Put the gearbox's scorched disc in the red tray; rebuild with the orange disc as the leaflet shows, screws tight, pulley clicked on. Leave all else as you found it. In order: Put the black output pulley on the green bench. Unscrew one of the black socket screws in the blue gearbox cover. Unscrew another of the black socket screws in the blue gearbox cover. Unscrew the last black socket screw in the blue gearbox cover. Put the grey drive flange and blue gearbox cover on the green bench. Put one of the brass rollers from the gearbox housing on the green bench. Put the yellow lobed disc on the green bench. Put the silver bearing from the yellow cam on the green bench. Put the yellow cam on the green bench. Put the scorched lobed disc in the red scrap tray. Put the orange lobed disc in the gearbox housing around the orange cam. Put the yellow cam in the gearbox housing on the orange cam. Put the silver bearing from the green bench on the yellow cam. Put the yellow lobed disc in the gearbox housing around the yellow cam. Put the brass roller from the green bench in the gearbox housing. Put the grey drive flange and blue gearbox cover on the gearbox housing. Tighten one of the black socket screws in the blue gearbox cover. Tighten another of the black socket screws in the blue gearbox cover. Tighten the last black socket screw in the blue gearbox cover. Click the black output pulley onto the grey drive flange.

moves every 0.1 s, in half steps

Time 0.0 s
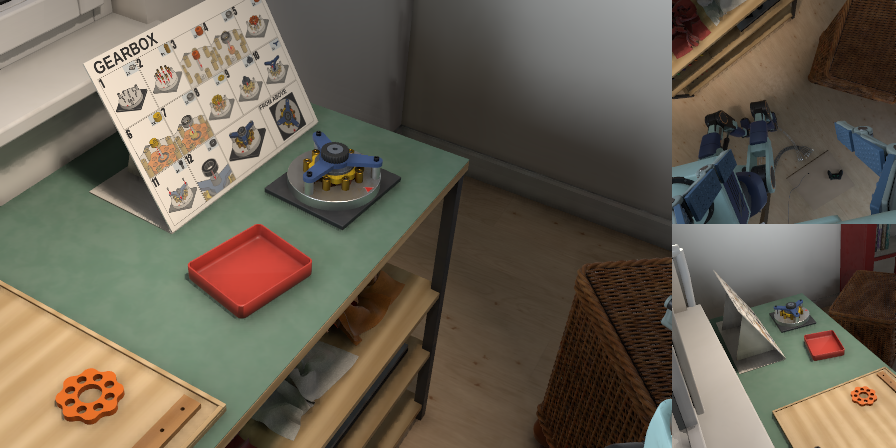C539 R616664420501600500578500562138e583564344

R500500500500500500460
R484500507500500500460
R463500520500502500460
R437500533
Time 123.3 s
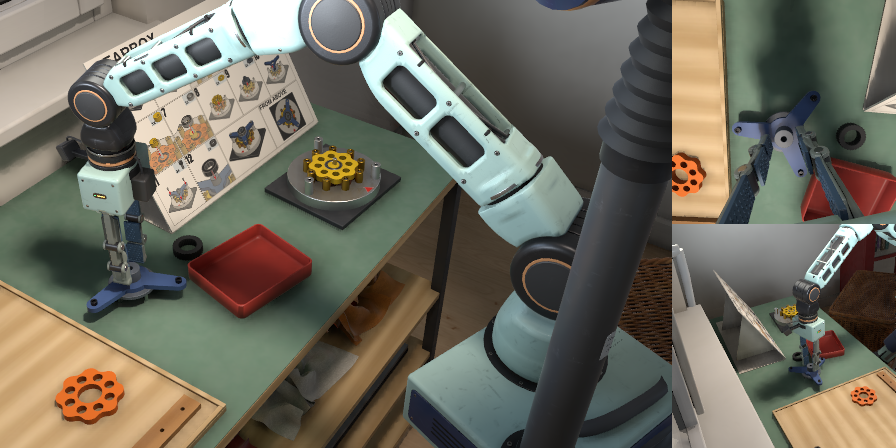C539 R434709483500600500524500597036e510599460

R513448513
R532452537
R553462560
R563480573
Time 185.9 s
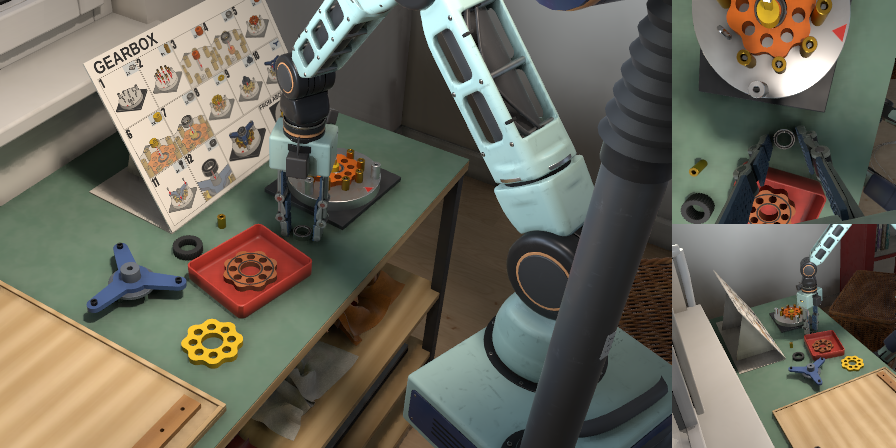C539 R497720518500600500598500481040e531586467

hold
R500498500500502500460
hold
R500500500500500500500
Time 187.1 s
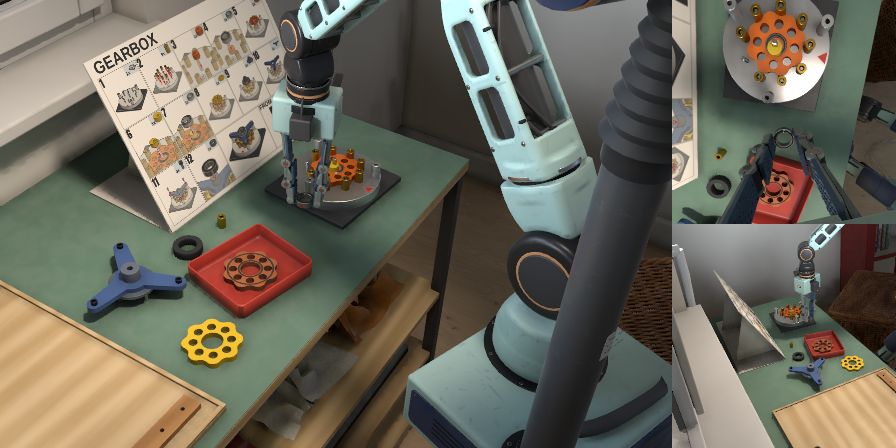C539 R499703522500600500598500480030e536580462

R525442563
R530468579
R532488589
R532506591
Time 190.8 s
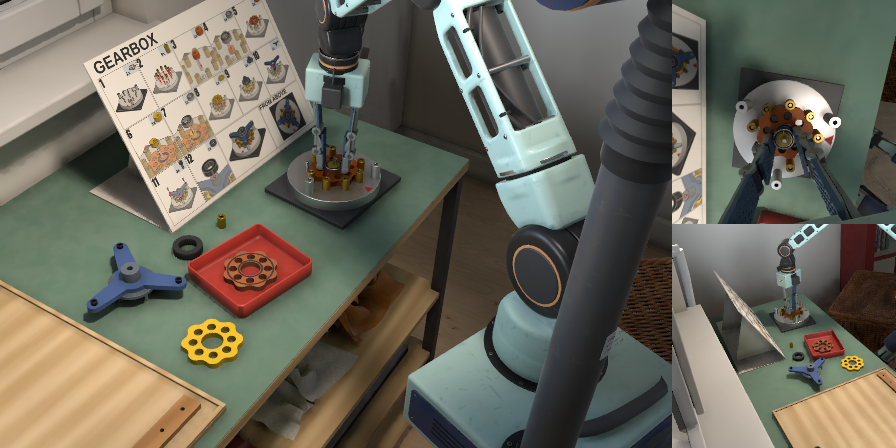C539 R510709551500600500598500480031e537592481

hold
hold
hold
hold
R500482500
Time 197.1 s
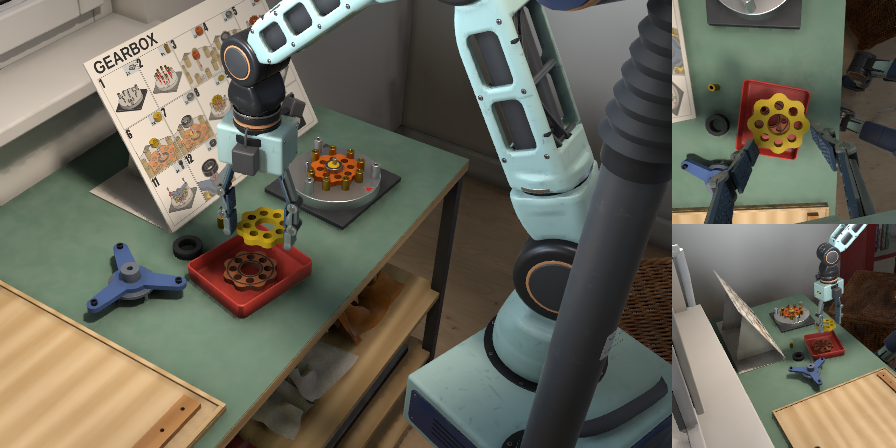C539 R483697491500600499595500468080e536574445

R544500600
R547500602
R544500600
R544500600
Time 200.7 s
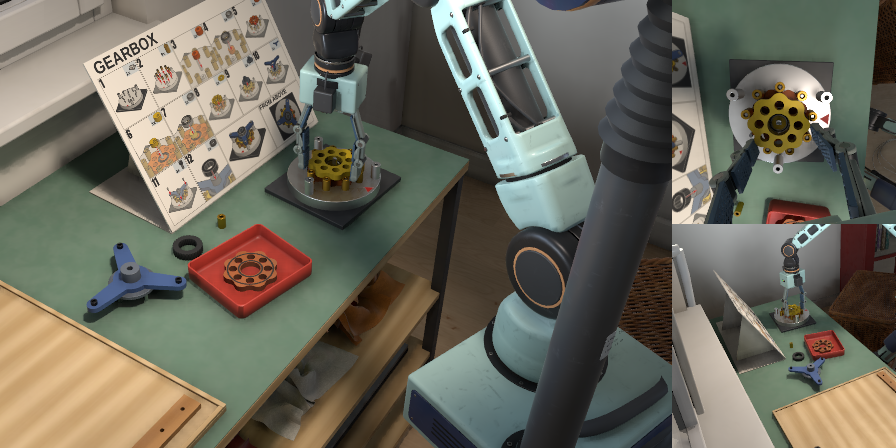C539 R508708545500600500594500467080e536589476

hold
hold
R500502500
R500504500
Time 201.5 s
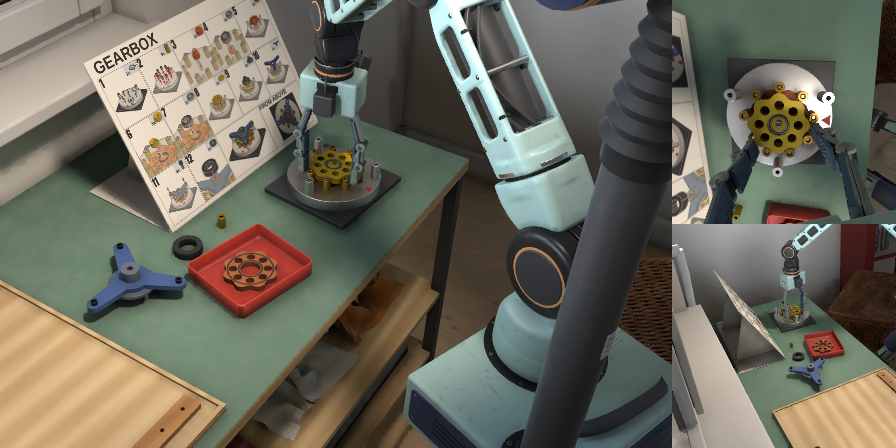C539 R508710545500600500594500467080e535590477

hold
hold
R500500500500500500514
R500500500500500500507
hold
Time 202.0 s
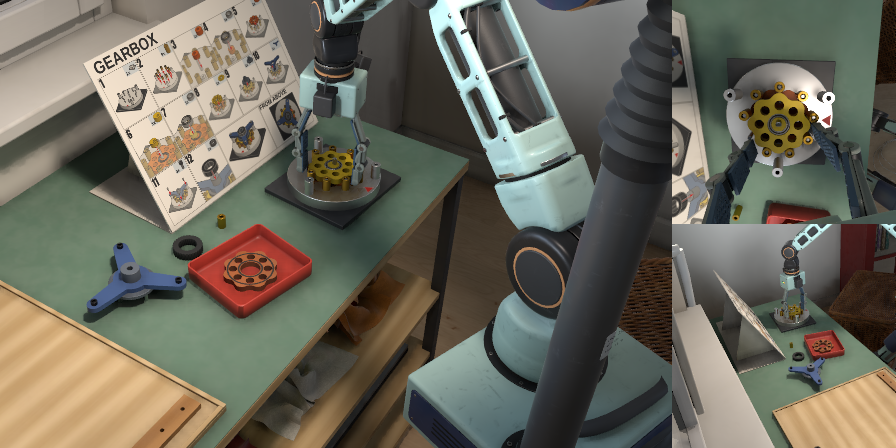C539 R508710545500600500594500467085e535590477

hold
hold
hold
R500484500
R498468498500496500460
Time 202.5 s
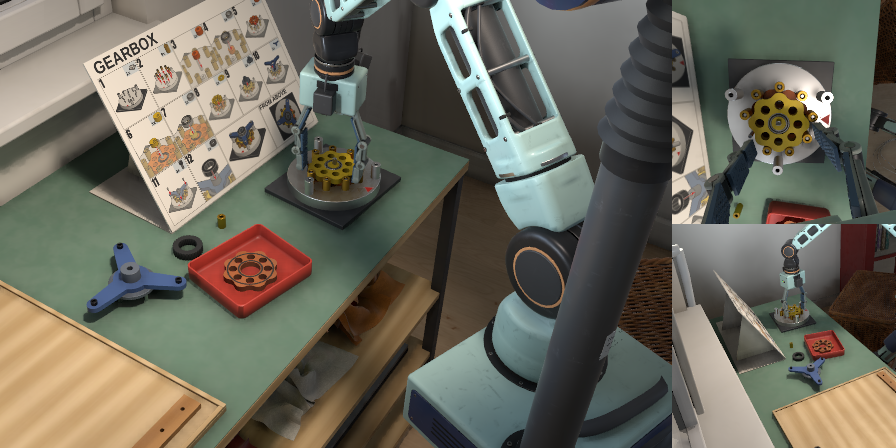C539 R508708545500600500594500467087e536590476

R490458494500482500460
R475460487500464500460
R449470476500446500460
R426484465500434498460
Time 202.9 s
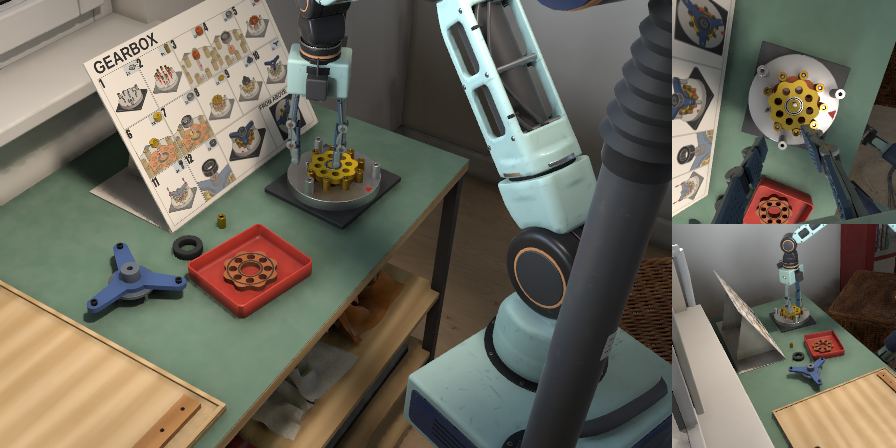C539 R500700541500600500600500499047e537587473

R414494462500428498466
R416498460500430500500
R416500460500430502500
R416502460500430500500
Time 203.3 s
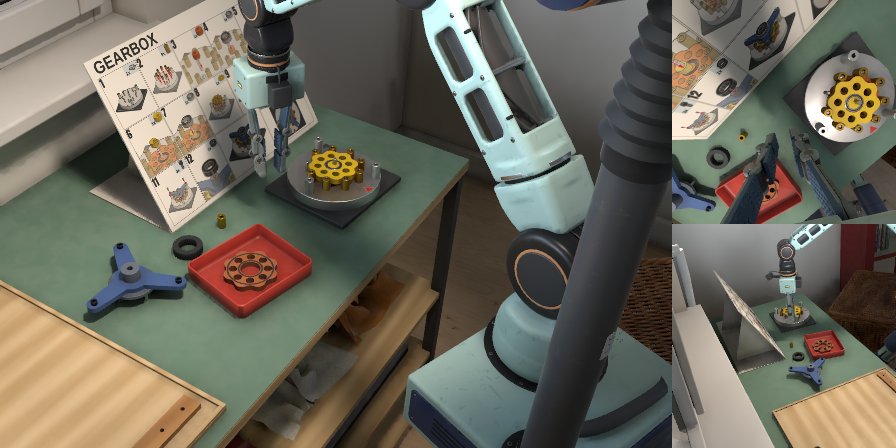C539 R481700532500600500586500551021e532588472

R416504460500430500500
R416510460500430500500
R428532467500430502500
R445554474500432502500
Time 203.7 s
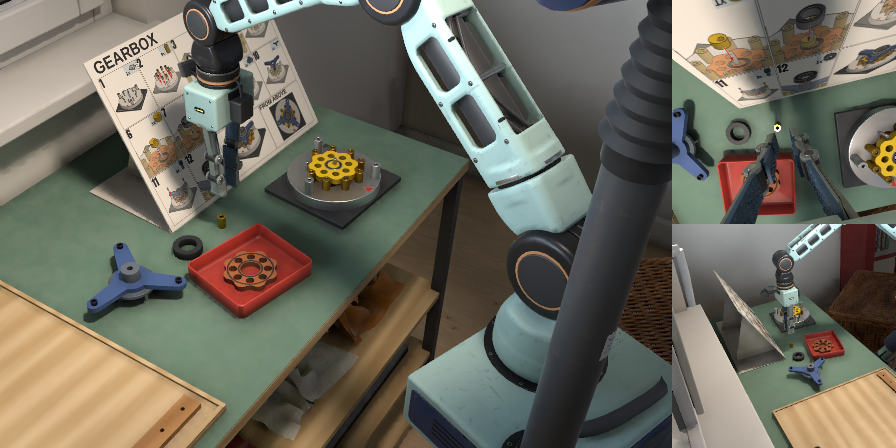C539 R465705524501600500548500588021e525594473

R469558485500444502500
R486548493500460502500
R498526498500480500500
R500508500
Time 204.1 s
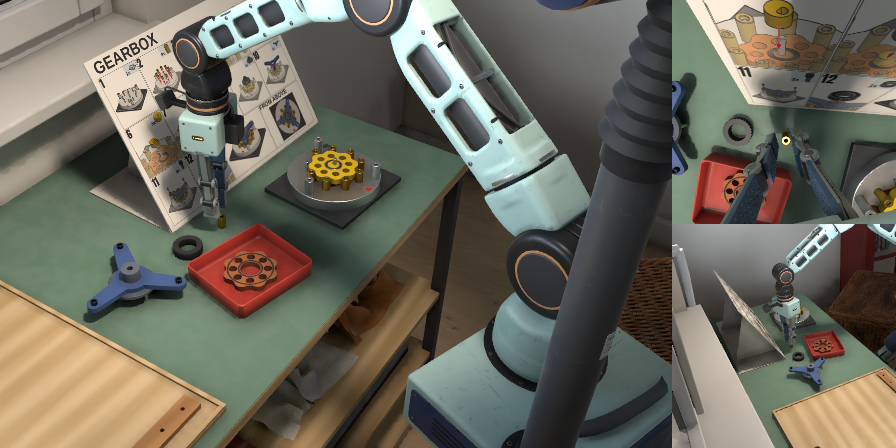C539 R461713523501600500524500597021e522599476

hold
hold
R500506500
R500514500
R500518502
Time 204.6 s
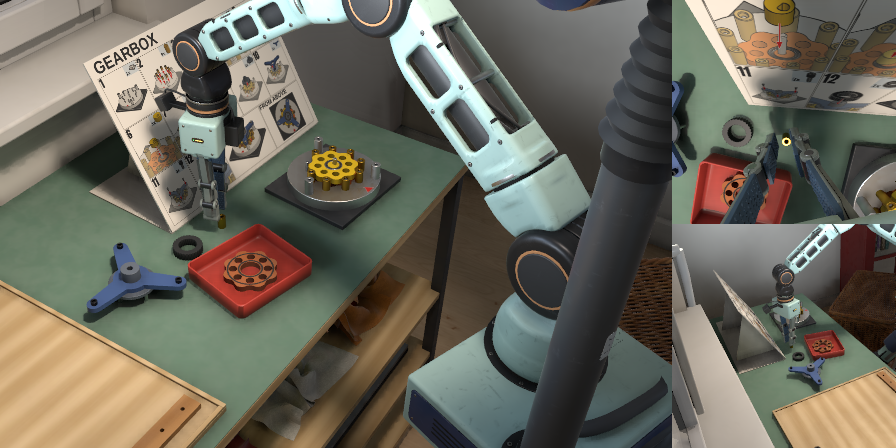C539 R461714523500600500524500597021e522600477

R500516502
R500514502
R500516500
hold
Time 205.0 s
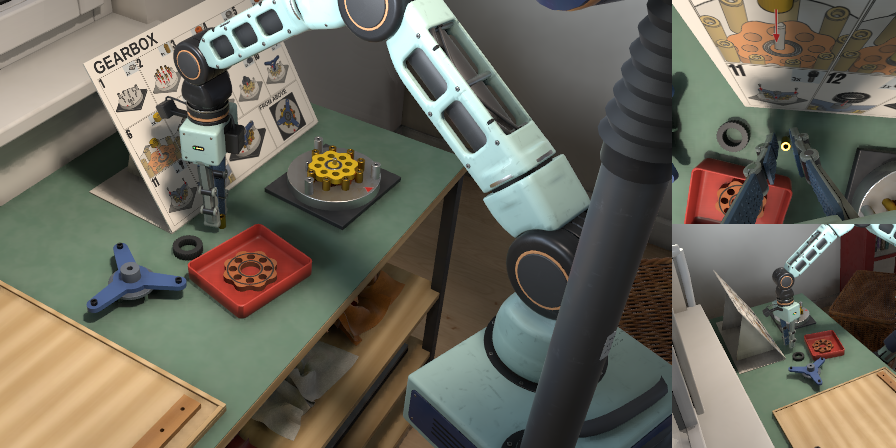C539 R461718523500600500524500597021e521602477

hold
R500500500500500502479
R500500500
R500500500500500500500
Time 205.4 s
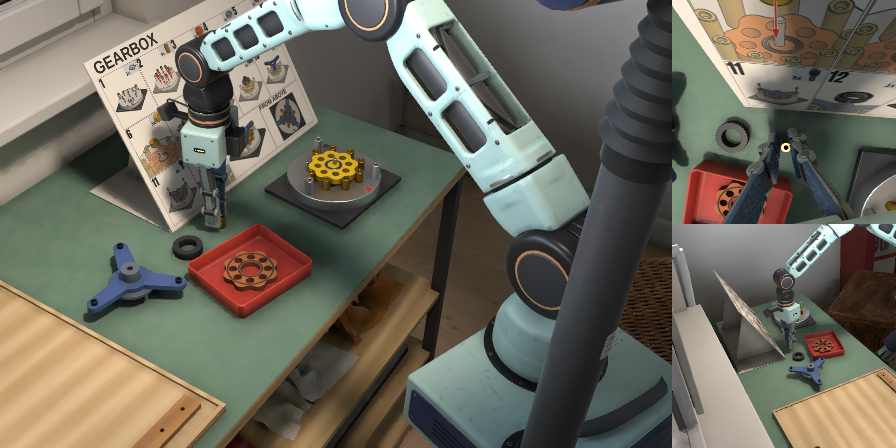C539 R461719523500600500524500597013e521602478

hold
hold
hold
R502476502
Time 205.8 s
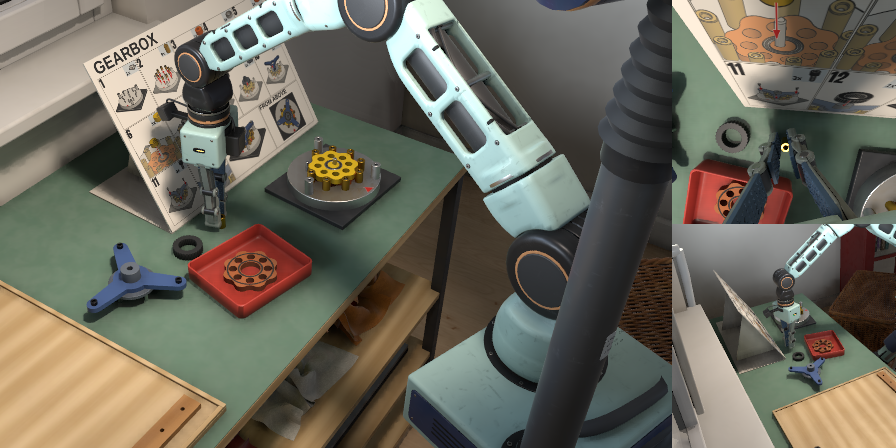C539 R461718523500600500524500597012e521602477

R504450504
R512428509
R523422519
R540434534
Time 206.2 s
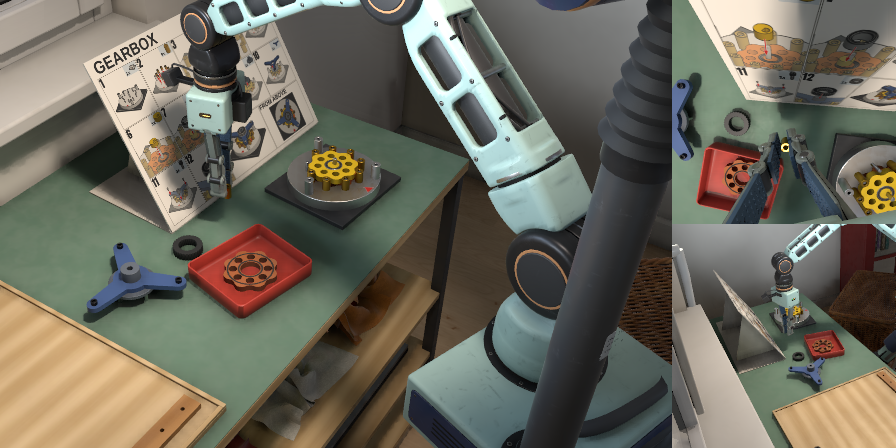C539 R465703526500600501524499597012e526595475

R556454548
R565476557
R569492561
R571502561
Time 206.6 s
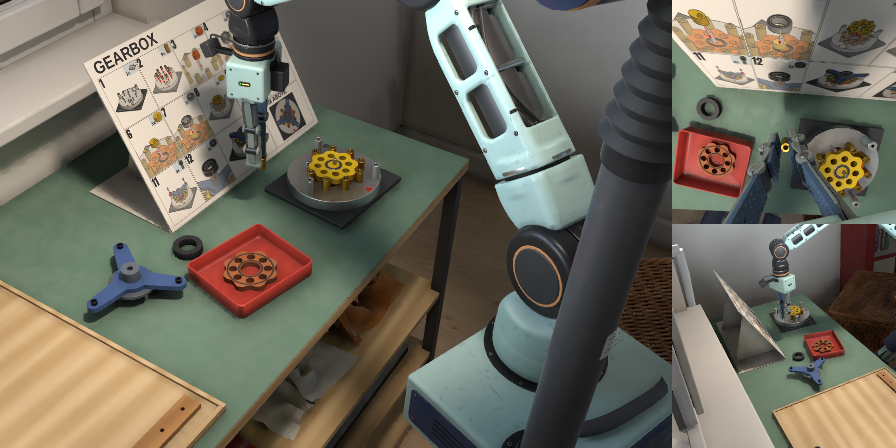C539 R480698539500600500524500597012e534593479

R571502561
R569506561
R567516557
R546528540
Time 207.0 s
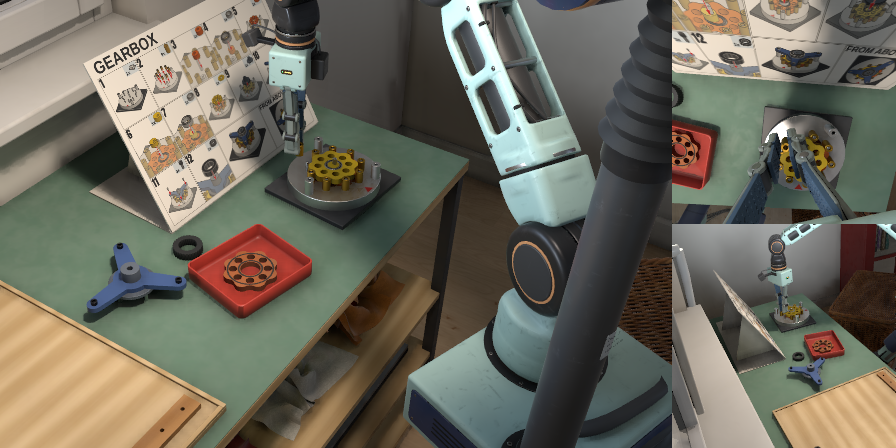C539 R495701551500600500524500597012e540594485

R525532521
R508522508
hold
hold
hold
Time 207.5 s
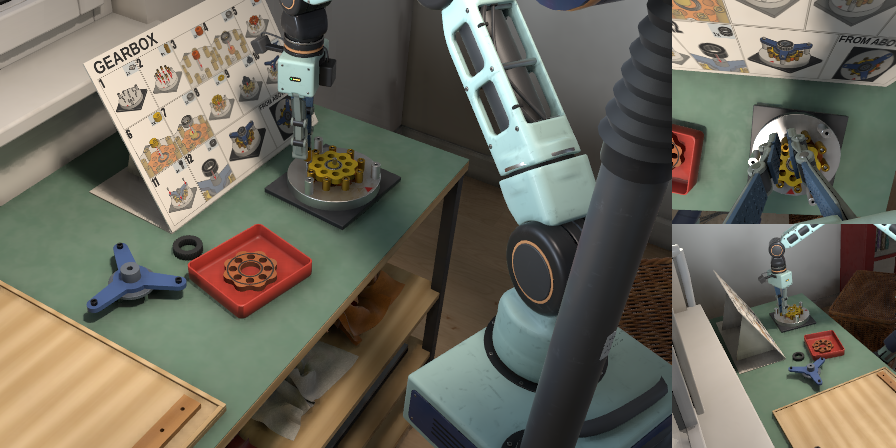C539 R496704553500600500524500597012e541596487

hold
R500502500
R500506502
R500506502
R500506502
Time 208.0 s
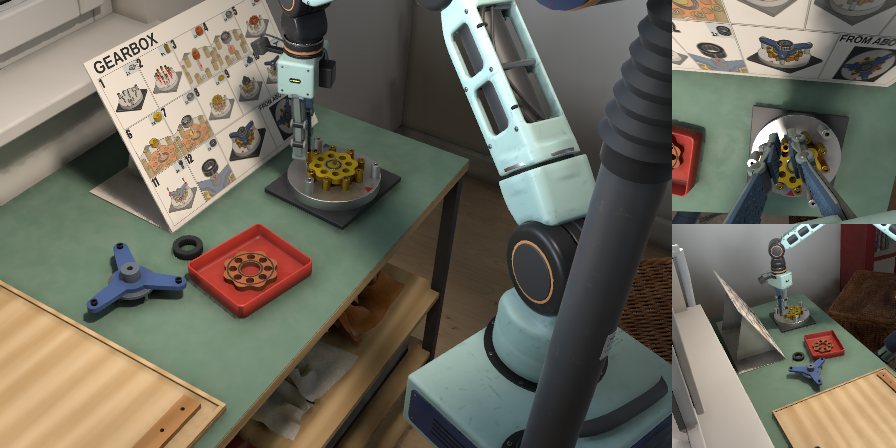C539 R496705553500600500524500597012e541597487

R500504500
R500506500
R500508500
R498510500
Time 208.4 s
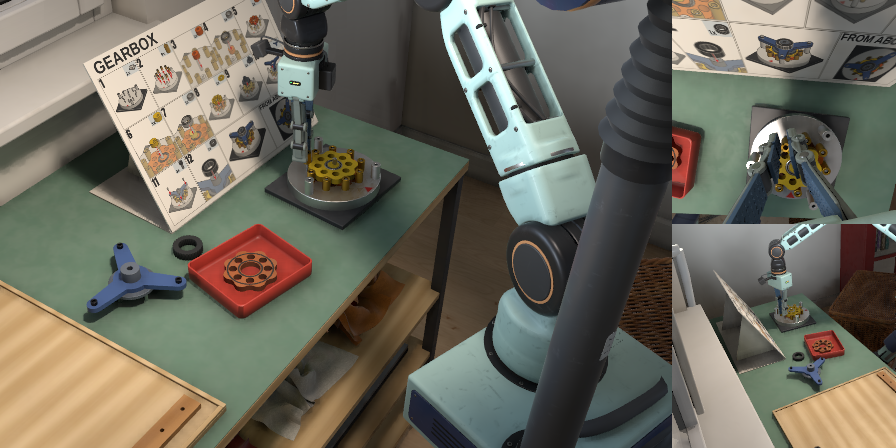C539 R496706553500600500524500597012e541598488

R498510500
R500510500
R500510500
R500508500
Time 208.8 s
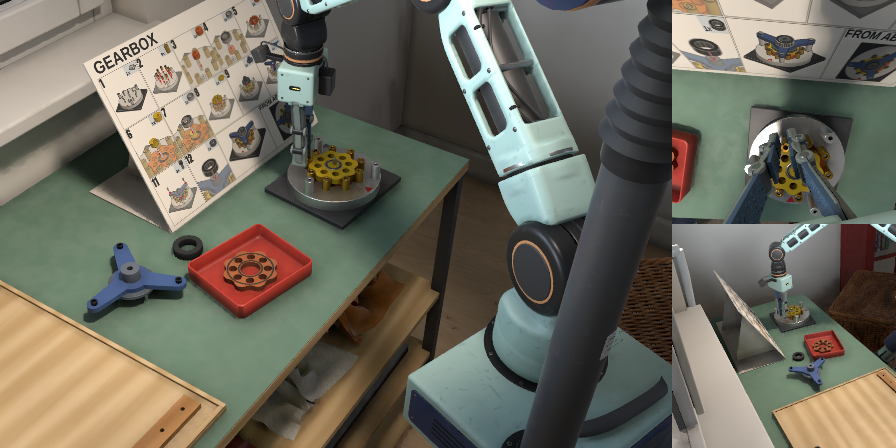C539 R496709553500600500524500597012e540598488

R500508500
R500508500
R500506500
hold
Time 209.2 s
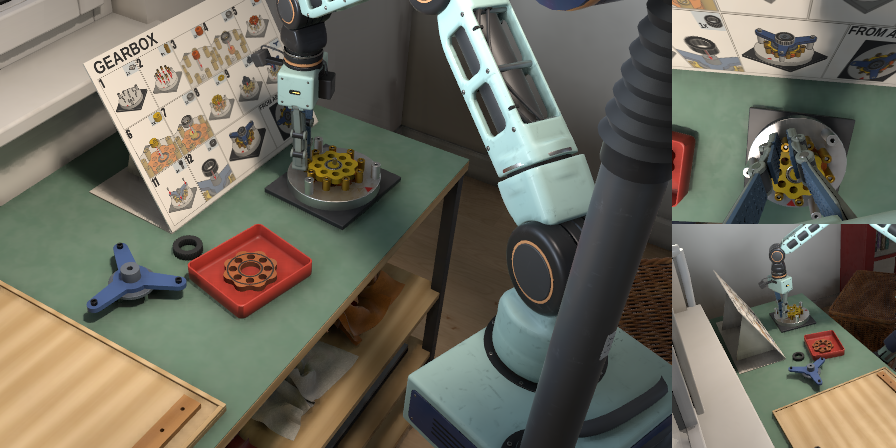C539 R496711553500600500524500597012e540599489

hold
hold
R500500500500500500514
R500500500500500500508
hold
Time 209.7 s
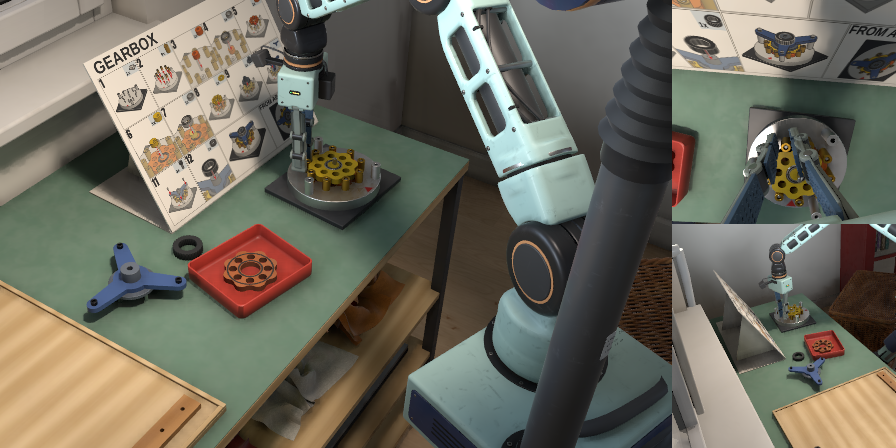C539 R496711553500600500524500597021e540599489

hold
hold
hold
R500490500
R500480500
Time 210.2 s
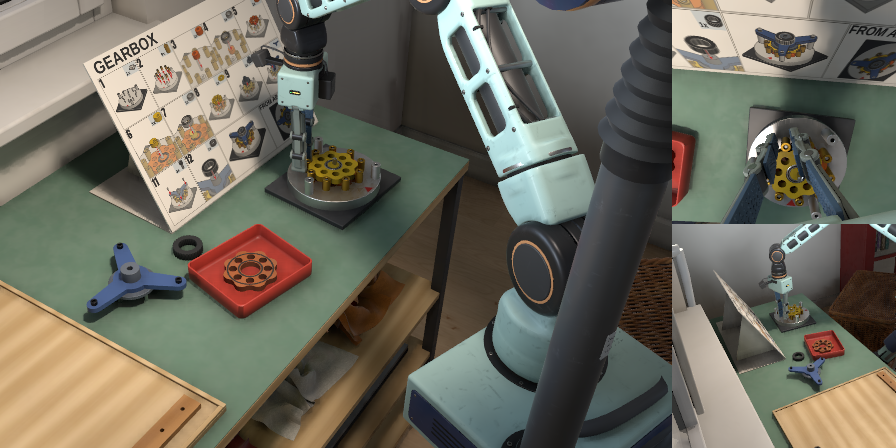C539 R496710553500600500524500597021e540599489

R500474500
R498474498500500500518
R492466490
R479460477
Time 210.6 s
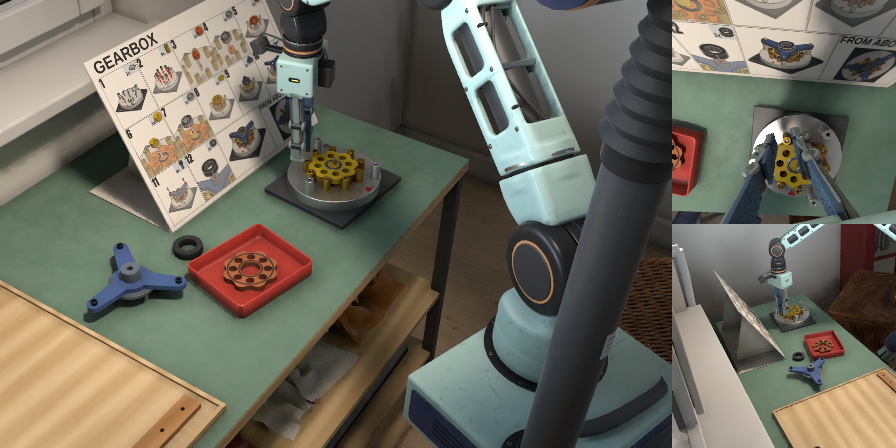C539 R495704552500600500524500597028e541596486

R460470454
R443486432
R437494425
R435498425
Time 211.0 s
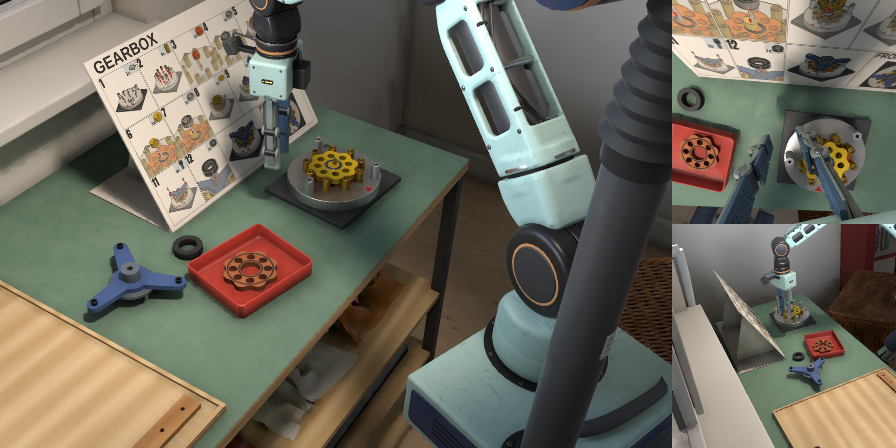C539 R484699540500600500524500597039e537591479

R435500423
R435500423
R433500423
R433500423
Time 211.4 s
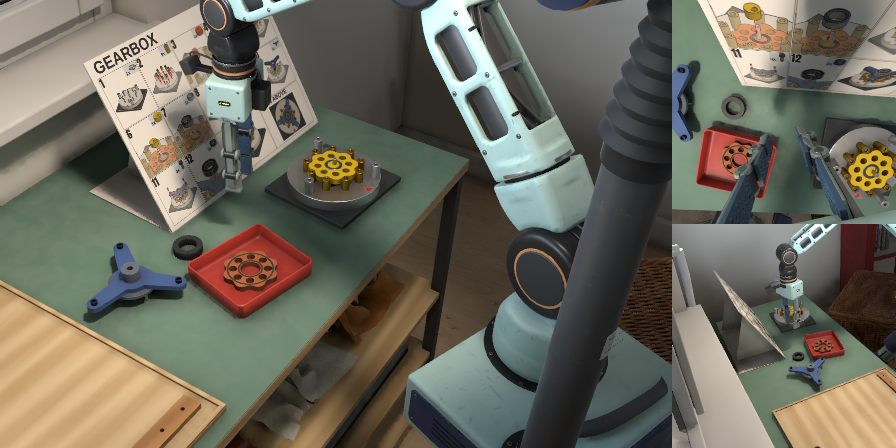C539 R470699523500600501524499597039e530590472

R433500423
R435500425
R435500425
R435500425
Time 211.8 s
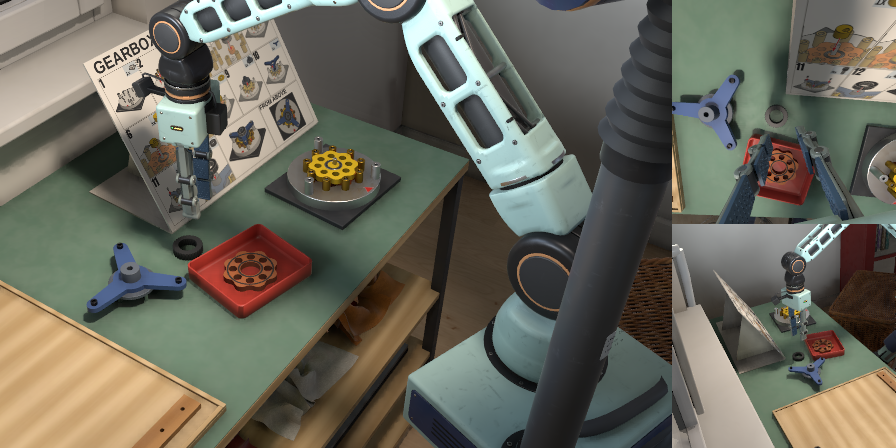C539 R455699506500600500524500597039e523590466

R435500423
R437502425
R435508427
R439516431
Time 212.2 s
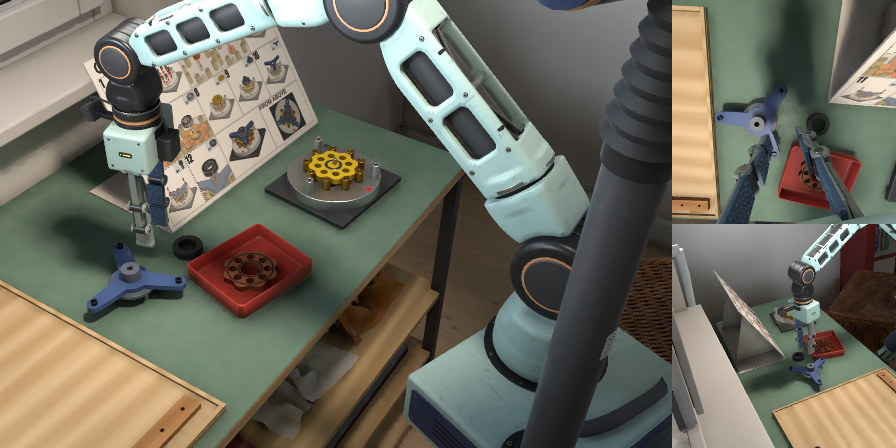C539 R440700489500600500524500597039e515594459

R458528452
R477534475
R492524490
hold
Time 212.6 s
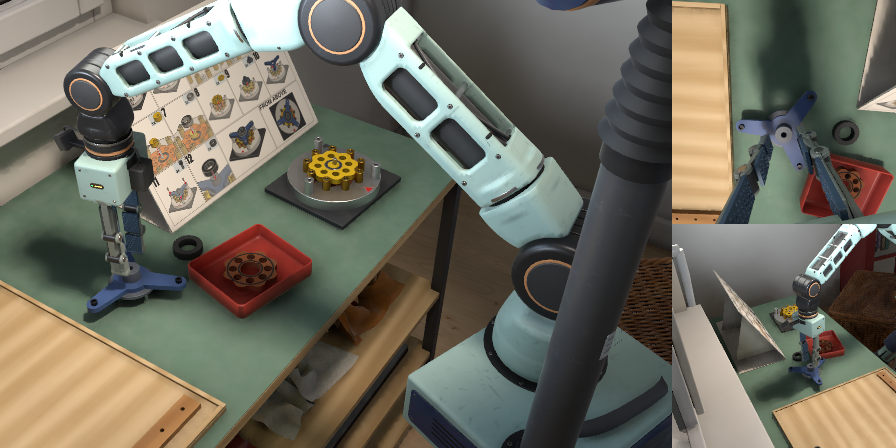C539 R434705482501600500524499597039e510598457

R500500500
hold
hold
R502500500500498500500
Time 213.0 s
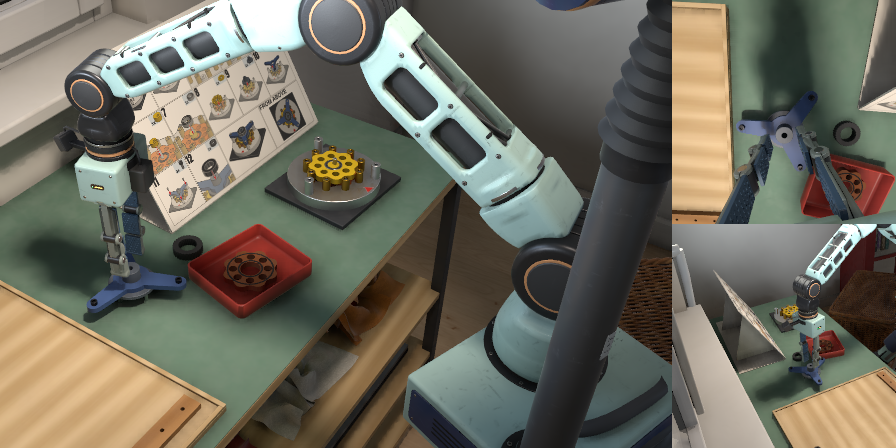C539 R434706482500600500524500597039e510598457

R500504500
R500510500
R500516500
R500516502
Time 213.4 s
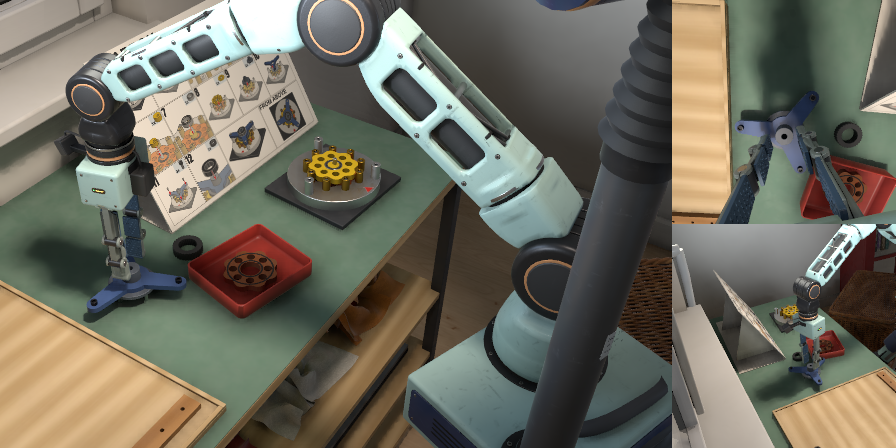C539 R434707482500600500523500597039e509599457

R500516502
R500516500
R500514500
hold
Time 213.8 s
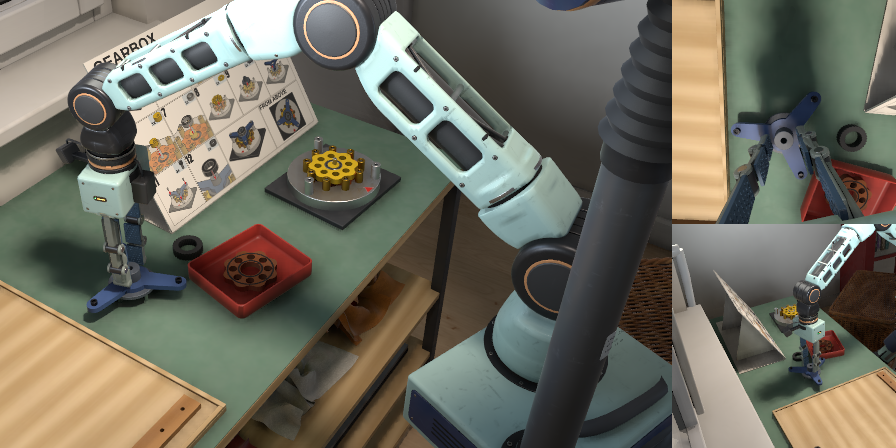C539 R434711482500600500523500597039e508600458

hold
R500500500500500500461
hold
hold
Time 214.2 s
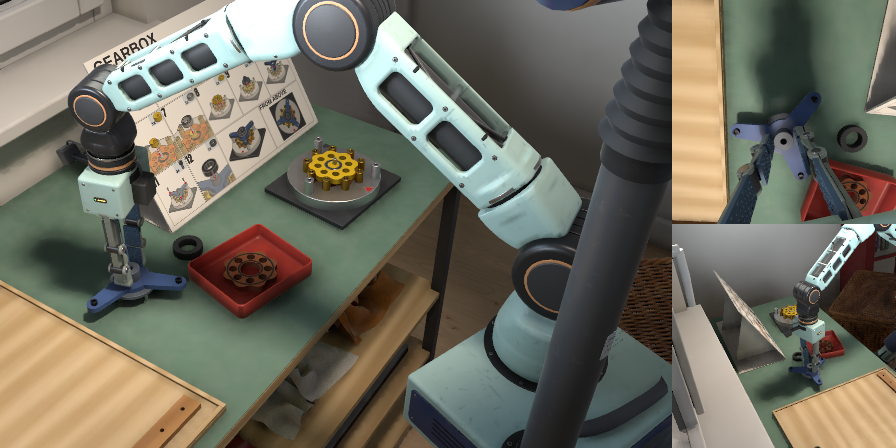C539 R434711483500600500523500597034e508600458

hold
hold
hold
R502472500
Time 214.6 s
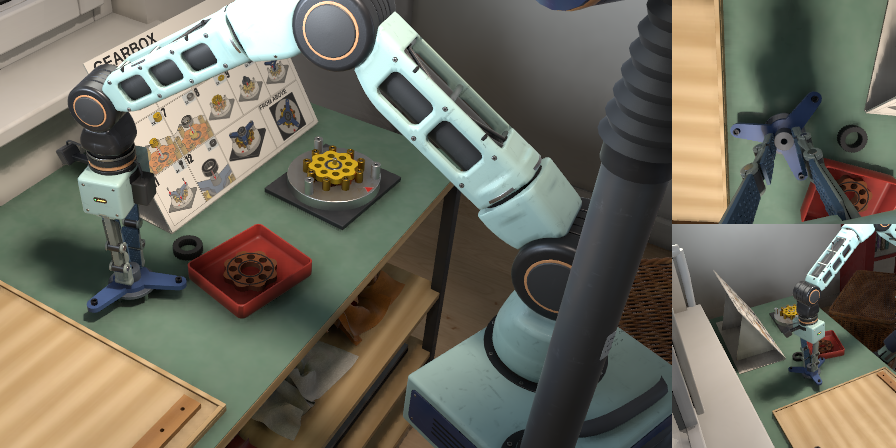C539 R434711483500600500523500597027e508600458

R504440504
R515414513
R527408525
R548424542
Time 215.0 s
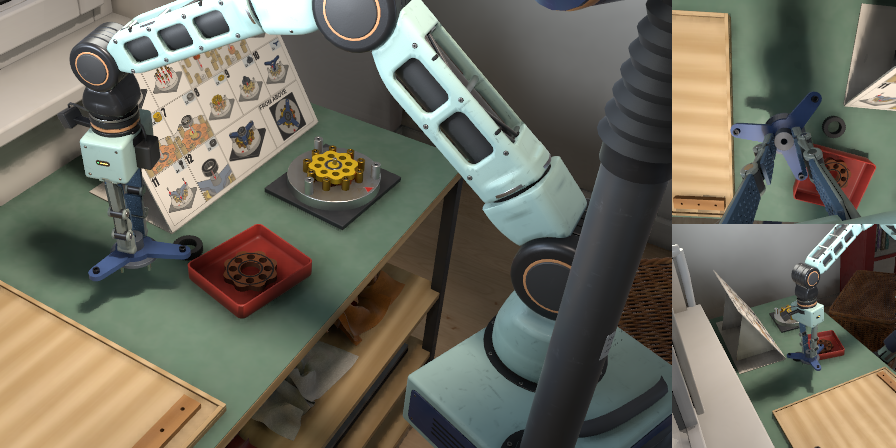C539 R437695485500600500523500597027e515593457

R565448559
R575474571
R579492573
R581500572
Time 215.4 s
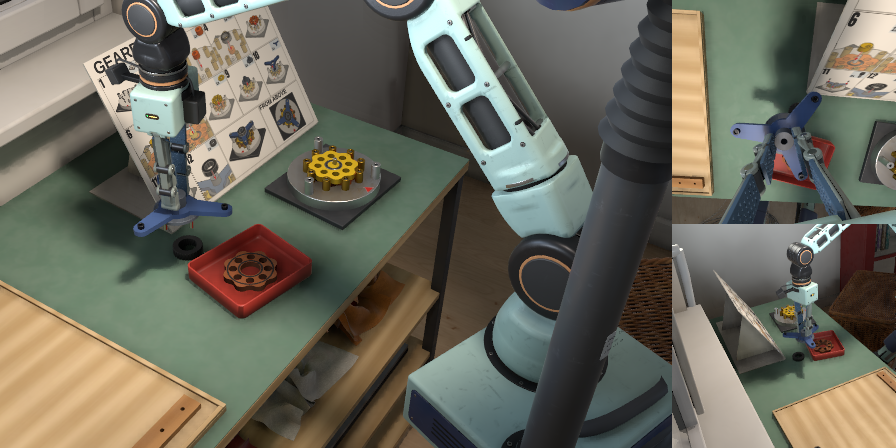C539 R453688500500600500523500597027e526586461

R581500572e545486528
R581500574
R581500576
R579500573
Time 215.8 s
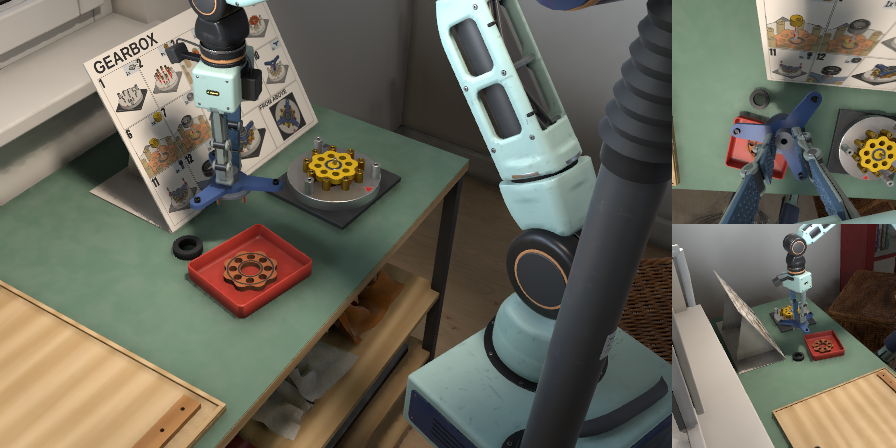C539 R471688516500600500523500597027e535583466

R579500573
R581498574
R581498572
R581498574
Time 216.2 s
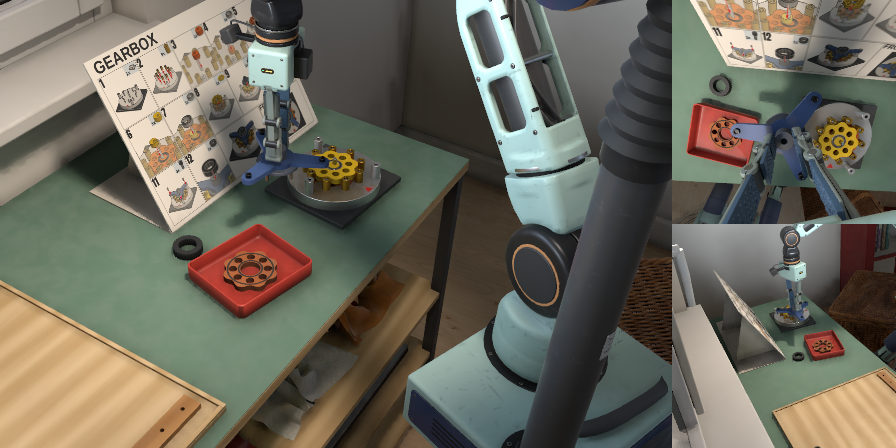C539 R489688532500600500523500597027e543583472

R579500573
R579506575
R575512571
R554526550
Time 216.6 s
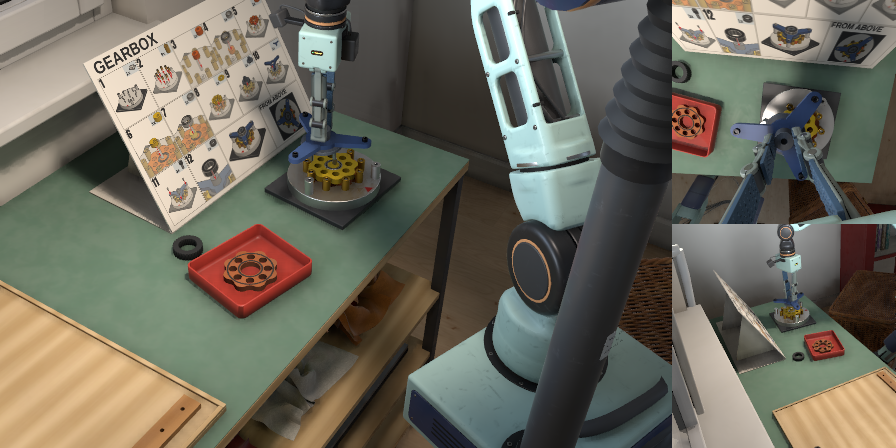C539 R506689548500600500523500597027e549585479

R529534527502502500500
R510524510
hold
hold
